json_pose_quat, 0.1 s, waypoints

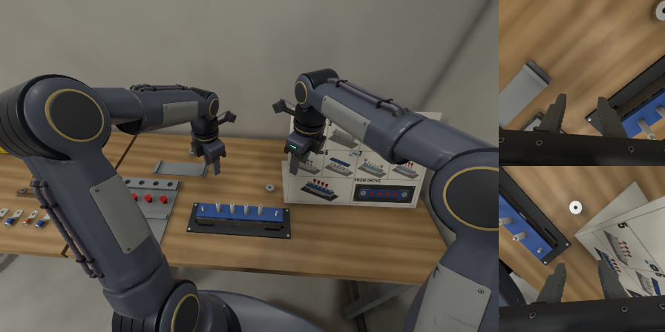R 485 52 176, 0 0 -100, 95 -31 0, 43. L 451 307 103, 0 0 -100, -52 -85 0, 42. Base. Camera 47 29 632, 63 24 -74, 36 -93 0
{"right": {"position": [0.485, 0.052, 0.176], "rotation": [0.001, 0.810, 0.586, 0.000], "gripper": 0.043}, "left": {"position": [0.451, 0.307, 0.103], "rotation": [0.001, 0.962, -0.272, 0.000], "gripper": 0.042}, "base": [0.000, 0.000, 0.000]}

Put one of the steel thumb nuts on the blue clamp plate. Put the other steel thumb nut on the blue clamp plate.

{"right": {"position": [0.497, 0.108, 0.163], "rotation": [0.003, 0.737, 0.676, 0.003]}, "left": {"position": [0.482, 0.350, 0.085], "rotation": [-0.001, 0.987, -0.158, 0.002]}, "base": [0.001, -0.001, 0.000]}
